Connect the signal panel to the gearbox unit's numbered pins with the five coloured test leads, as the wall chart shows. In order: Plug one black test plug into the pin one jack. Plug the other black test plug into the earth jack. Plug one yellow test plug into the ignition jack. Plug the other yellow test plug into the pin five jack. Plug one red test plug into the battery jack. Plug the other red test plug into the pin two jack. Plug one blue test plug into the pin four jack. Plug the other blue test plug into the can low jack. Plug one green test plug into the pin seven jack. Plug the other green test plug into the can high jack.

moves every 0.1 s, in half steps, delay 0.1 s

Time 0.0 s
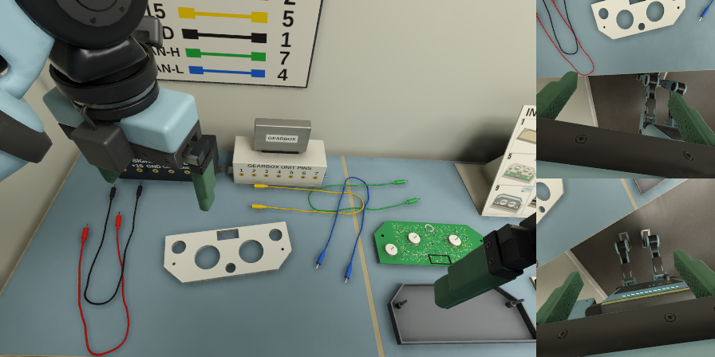C552 R553559262499600500595501470110e613541229 L472571298499600500596501471110e428543241

hold
B505500498
B518501494
B534501489
B547501485
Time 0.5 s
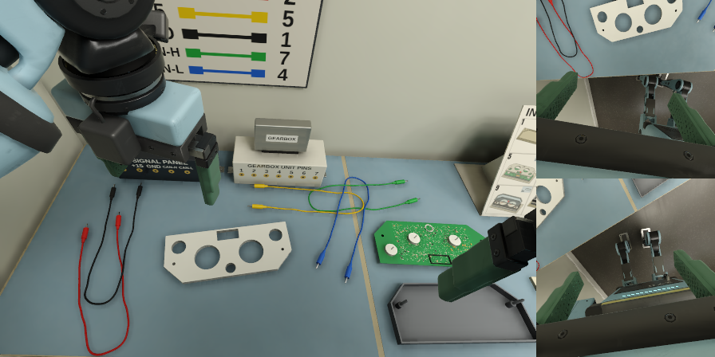C552 R554559265499600501595501469110e614541231 L474570301500600500595501470110e429543245

B553501483
B551501483
B542501486
B527500490
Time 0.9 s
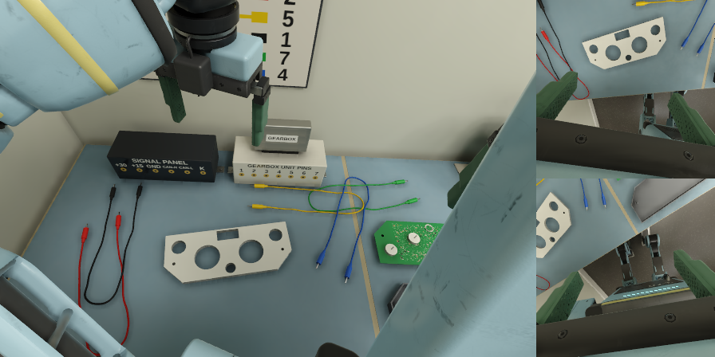C552 R566560287499600500593501464110e623541248 L488571327499600499594501465110e439543270

hold
hold
hold
hold
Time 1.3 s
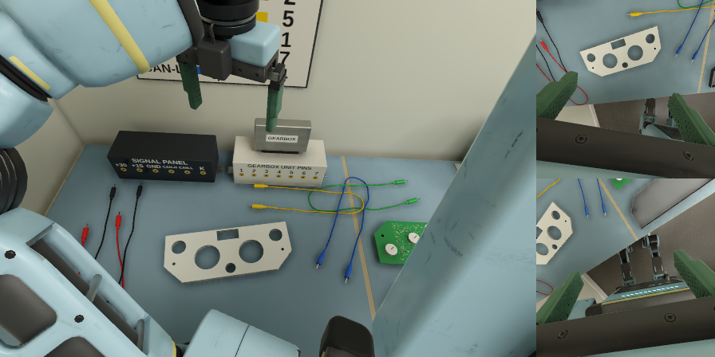C552 R568559290499600500593501463110e626541253 L491570331499600500593501464110e442543278

hold
hold
hold
hold
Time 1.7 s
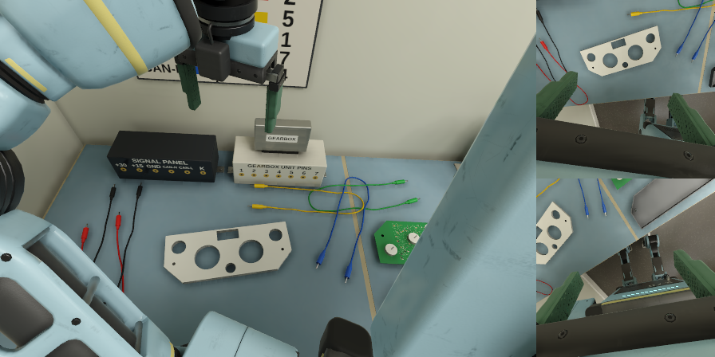C552 R568559290499600500593501463110e626541252 L491571331499600500593501464110e442543278

hold
hold
hold
L497500500
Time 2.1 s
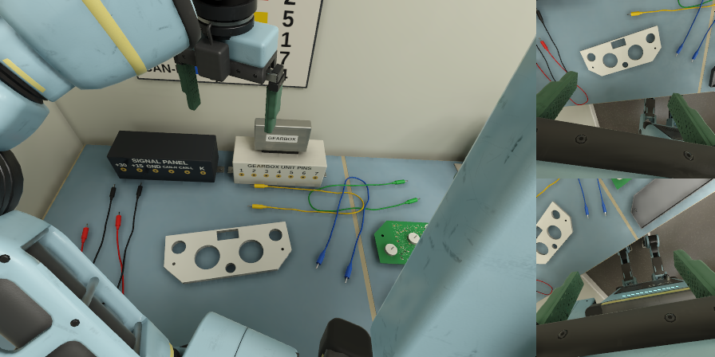C552 R568559290499600500593501463110e626541252 L491571331499600500593501464110e442543278

L493498501500498500500
L484498502503496500500
L474498503503494500500e489502486
L467498503503492500500e485500481
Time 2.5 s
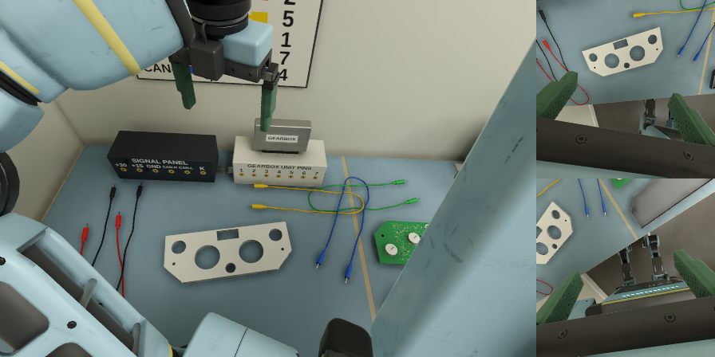C552 R568559290499600500593501463110e626541252 L488570331499600501594501466110e441543277

L461496502506490501500e482502481
L453496501506488501500e477506477
L444498503506486501500e476510473
L438500503506484501500e475510471
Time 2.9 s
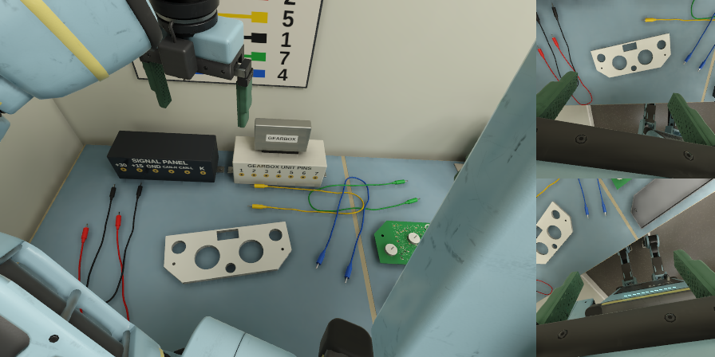C552 R568559290499600500593501463110e626541252 L479570332499600504596502473110e438544273

L432502500506484501500e471514469
L426504497506484498500e467518468
L422508495506482498500e467520465
L418512493504482499500e467524465
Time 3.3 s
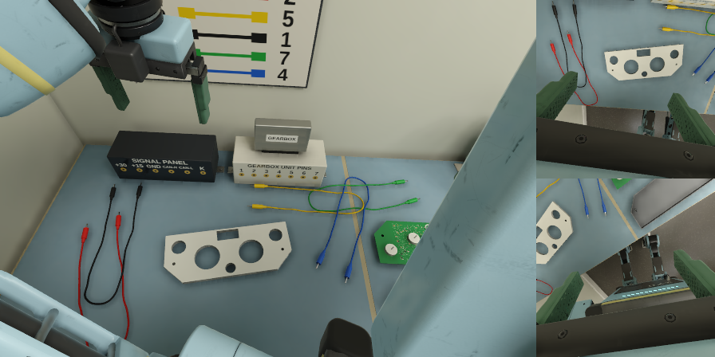C552 R568559290499600500593501463110e626541252 L464570331499600508599502485110e431547267

L415518493504482499500e467528468
L417524491503482498500e465532469
L419530490502482496500e465536469
L420536489500482497500e468540472
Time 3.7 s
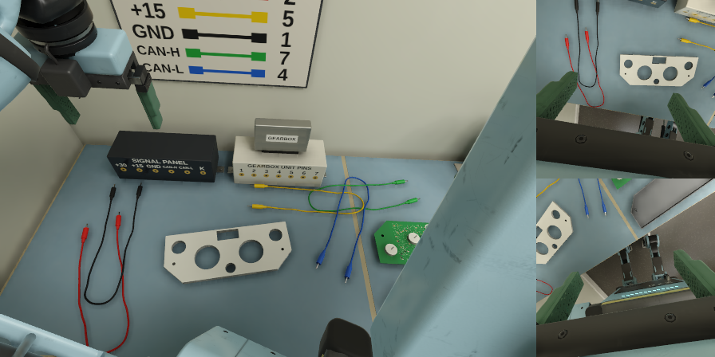C552 R568559290499600500593501463110e626541252 L446575329500599511600500499110e424553259

L422542488500482497500e469544473
L427548488499484496500e470546478
L436552489499488496500e472546481
L443558492498490497500e475550487
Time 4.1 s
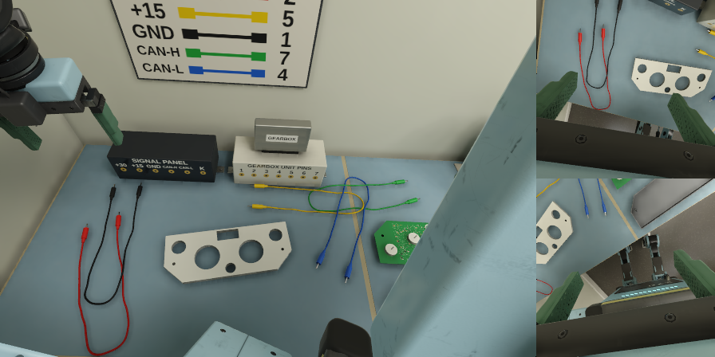C552 R568559290499600501593501463110e626541252 L430584327502599511599496511110e417563253

L449562494496490495500e477552490
L456564496495492497500e481552495
L463564498495494497500e483552501
L471564502495496497500e485552504
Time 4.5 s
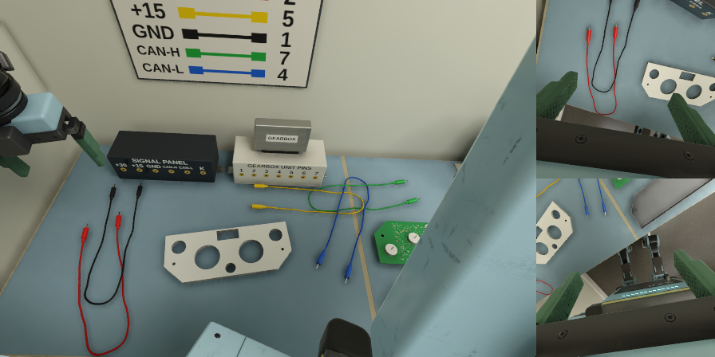C552 R568559290499600500593501463110e626541252 L420598325505600509598494517110e412574251

L479562506496498498500e488550507
L487562510496500498500e491546512
L494558512494502499500e494542512
L497552512496502501500e496540518
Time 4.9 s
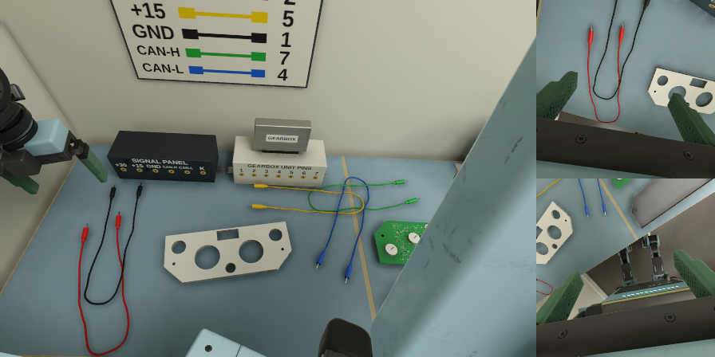C552 R568559290499600500593501463110e626541252 L416610326507600506598492519110e409585252

L501548514496504501500e498538520
L505544516497504502500e499536518
L508540519497506502500e502528522
L509534518497506502500e503524523
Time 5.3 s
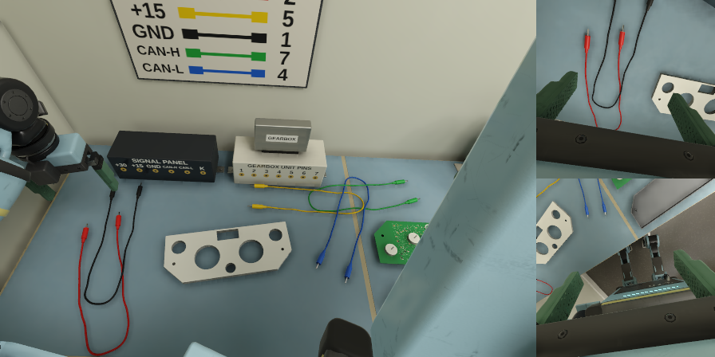C552 R568559290499600501593501463110e626541252 L417621330506600503598493516110e409593256

L508528517498506504500e503518520
L511524517498506504500e503518520
L510522515498504504500e504514518
L510516515500504503500e502514516
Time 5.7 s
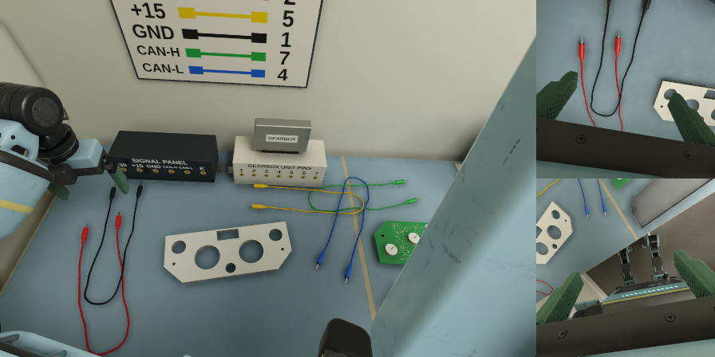C552 R568559290499600500593501463110e626542252 L419627334504600500599496511110e409597261

L510514513501504504500e503510513
L509510511501504504500e502508509
L505510509500504503500e502506509
L505506509e502504509
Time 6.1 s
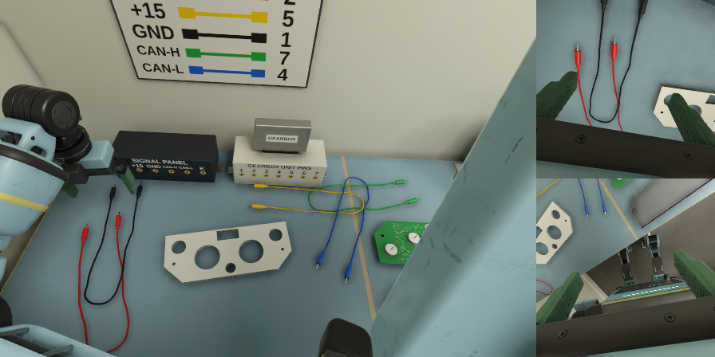C552 R568559290499600500593501463110e626541252 L420630336501600500600499509110e410600264

L504504505500502503500e502500506
L502502503e500502503
hold
hold
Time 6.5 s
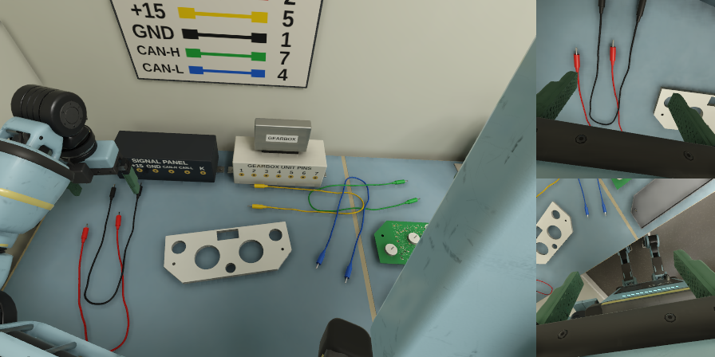C552 R568559290499600500593501463110e626541252 L421631338500600500600500507110e410600265

L499504506500500500460
L499518528500500500460
L500534558500500500460
L502550587499500498460
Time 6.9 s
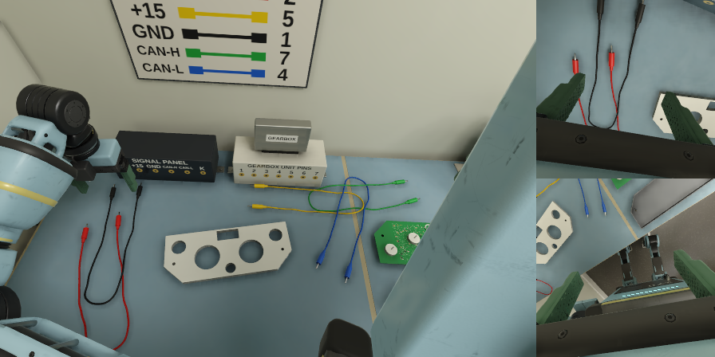C552 R568559290499600501593501463110e626541252 L421632340500600500600500507093e411600267

L503558602499500498460
L503552592500500500464
L502540570
L501520537
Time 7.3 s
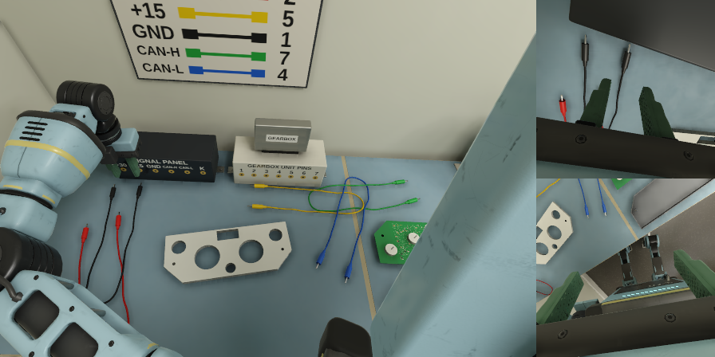C552 R568559290499600500593501463110e626541252 L421644361501600499600499507029e418599283

L500506513
hold
hold
L499536488500508500500
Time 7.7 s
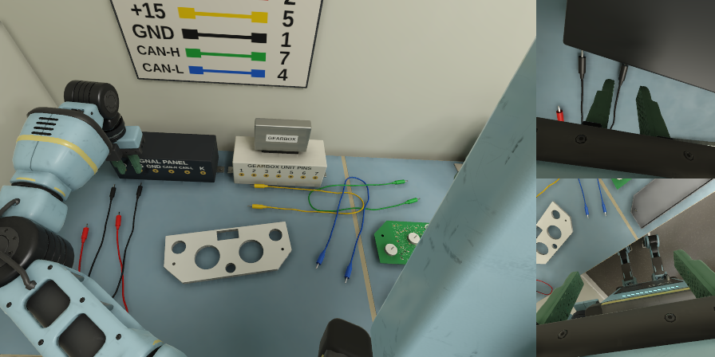C552 R568559290499600500593501463110e626541252 L421646364500600500600500507028e421599287

L497572480500514500500
L497588480500514500500
L497582487500510500500
L498562491
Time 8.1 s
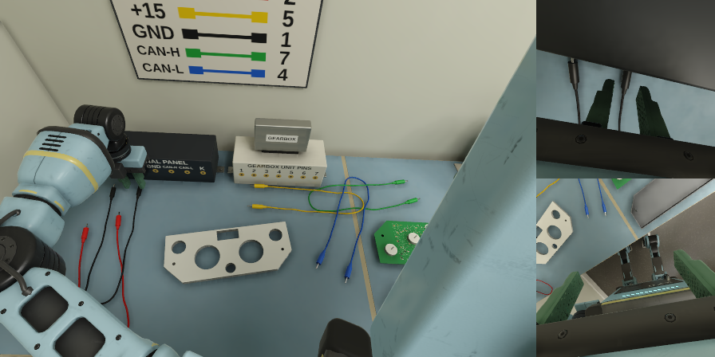C552 R568559290499600500593501463110e626541252 L421660360500600499600500499028e419601284

L500536497
L500516500
hold
L500508500500500500500
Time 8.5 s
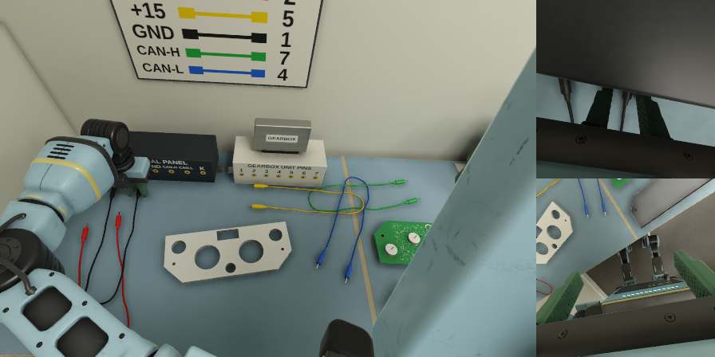C552 R568559289499600501593501463110e626541252 L420666360500600500600500498028e418602284

hold
hold
L500508500500500500472
hold
hold
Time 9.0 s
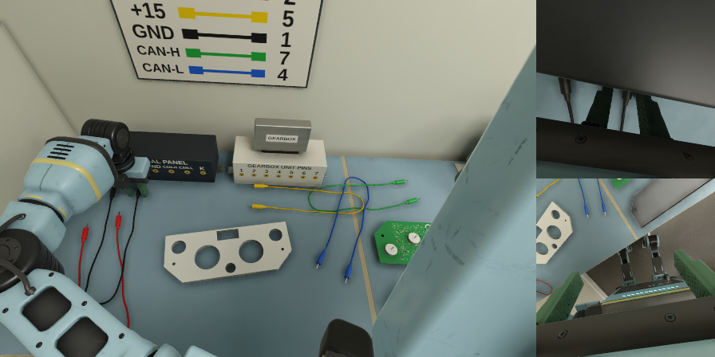C552 R568559290499600500593501463110e626541252 L420666360500600500600500498028e418602283

hold
L497504500
L497476500
L498442501
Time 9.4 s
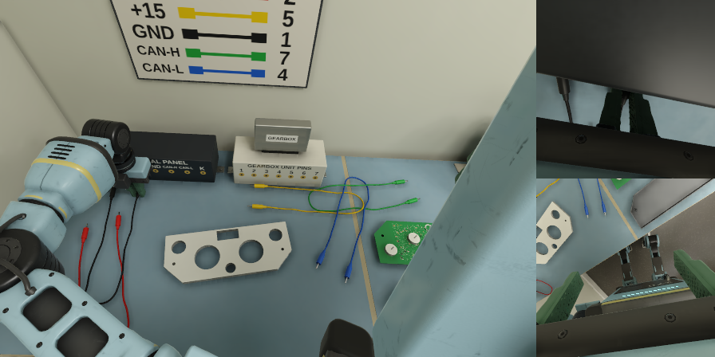C552 R568559290499600500593501463110e626541252 L421666360500600500600500498011e418602283

L507404499
L516384498
L532380495499500498500
L548384493
